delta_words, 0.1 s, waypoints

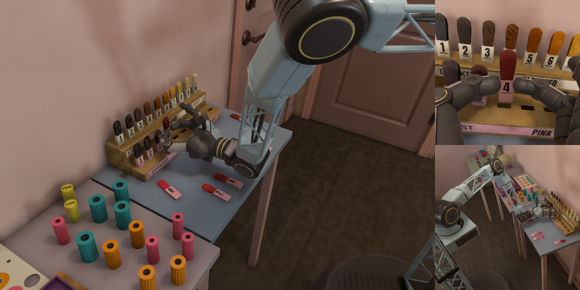R -120 578 836, -85 6 52, 51 -8 86, 15, tips 0 -21 158, 30 94 176, 0 17 160, -30 97 176. Camera 1464, 3 60 80, 100 -5 0

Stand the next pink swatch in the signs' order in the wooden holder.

R left 1 down 16 cw 2 close 15t500503499i500500500m500492496r500500500
